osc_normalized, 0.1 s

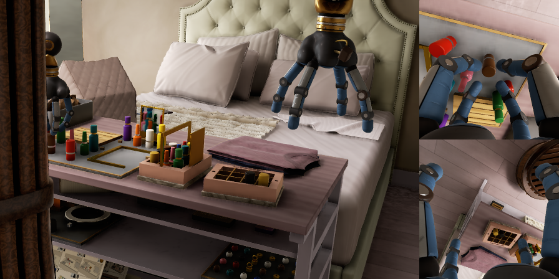R 414 -501 326, 0 0 -100, 0 100 0, 195, tips 0 -110 179, 109 0 179, 0 109 179, -109 0 179. L 391 475 97, 0 0 -100, -96 28 0, 46, tips 0 32 179, 32 0 179, 0 -33 179, -32 0 179. Base. Camera -594 -1002 553, 76 60 -26, 63 -77 6

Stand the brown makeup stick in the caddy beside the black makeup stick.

[0.000, 0.000, 0.000, 0.000, 0.000, 0.000, -1.00, 0.000, 0.000, 0.000, 0.000, 0.000, 0.000, 0.000, 0.000, 0.000, 0.000, 0.000, 0.000, 0.000, 0.001, -0.039, 0.000, 0.000, 0.000, 0.62, 0.000, -0.008, 0.000, -0.009, 0.000, 0.001, 0.000, 0.006, 0.000, 0.006, 0.000, 0.000, 0.000, 0.000, 0.000]
